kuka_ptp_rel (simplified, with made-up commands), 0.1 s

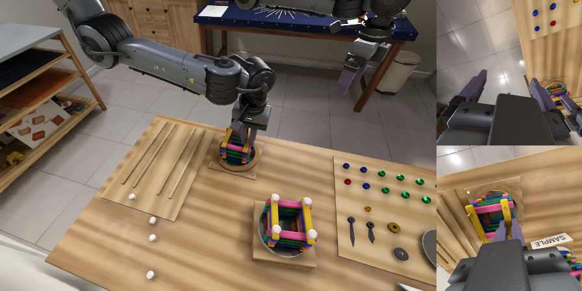R joints 20 -6 -25 66 -39 -85 -52, 466 -11 101, 0 0 -100, 89 45 0, 13. L joints 29 1 1 71 3 -100 -5, 594 270 220, 0 0 -100, 0 -100 0, 94. Torso joints 633. Base. Camera 705 -351 556, -48 44 -76, 70 71 -3

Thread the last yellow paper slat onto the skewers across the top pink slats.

R: GRIP(26.8)
